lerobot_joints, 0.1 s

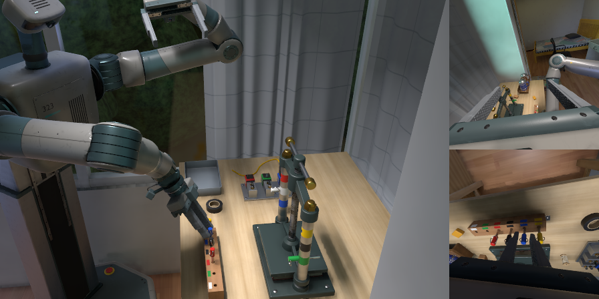R joints 99 -4 -129 112 -132 61 -61, 540 100 868, 48 15 -86, -29 96 0, 30. L joints 94 47 -15 138 -82 97 45, 428 184 1447, 69 -61 -40, -69 -72 -9, 128. Torso joints 750. Camera 1070 -727 1756, -42 75 -52, 88 48 -1
{"right_j1.pos": 98.9, "right_j2.pos": -3.9, "right_j3.pos": -128.8, "right_j4.pos": 112.4, "right_j5.pos": -132.5, "right_j6.pos": 60.6, "right_j7.pos": -60.6, "right_grip.pos": 24, "left_j1.pos": 93.7, "left_j2.pos": 47.5, "left_j3.pos": -15.5, "left_j4.pos": 137.5, "left_j5.pos": -82.3, "left_j6.pos": 97.3, "left_j7.pos": 45.0, "left_grip.pos": 100, "t1.pos": 750.2}

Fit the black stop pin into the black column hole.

{"right_j1.pos": 101.0, "right_j2.pos": -3.5, "right_j3.pos": -127.4, "right_j4.pos": 113.6, "right_j5.pos": -130.0, "right_j6.pos": 61.2, "right_j7.pos": -60.7, "right_grip.pos": 24, "left_j1.pos": 93.7, "left_j2.pos": 47.5, "left_j3.pos": -15.5, "left_j4.pos": 137.5, "left_j5.pos": -82.3, "left_j6.pos": 97.3, "left_j7.pos": 45.0, "left_grip.pos": 100, "t1.pos": 750.2}
